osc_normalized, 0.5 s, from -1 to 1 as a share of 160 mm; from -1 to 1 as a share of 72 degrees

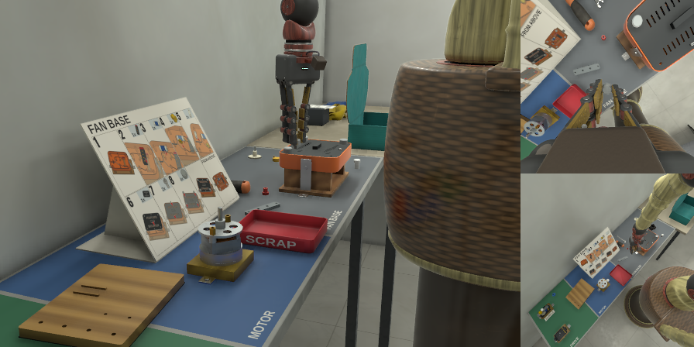R 440 -64 176, 1 1 -100, -47 -88 -1, 19. Base. Camera -88 995 414, 49 -83 -27, -86 -51 0

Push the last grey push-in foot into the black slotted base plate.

[-0.168, -0.718, -0.020, 0.002, 0.002, 0.003, 0.79, 0.000, 0.000, 0.000]
